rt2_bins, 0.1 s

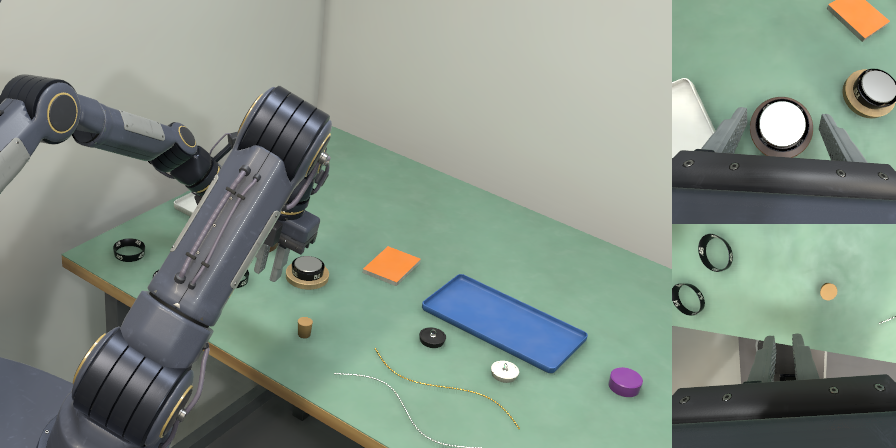R 527 -116 132, 0 17 -99, 0 -99 -17, 18. L 752 44 52, 48 -49 -73, -71 -71 1, 81. Camera -703 -791 1090, 77 36 -53, 46 -88 8

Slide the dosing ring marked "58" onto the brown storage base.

0 128 128 128 128 128 128 213 124 128 142 128 128 128 68
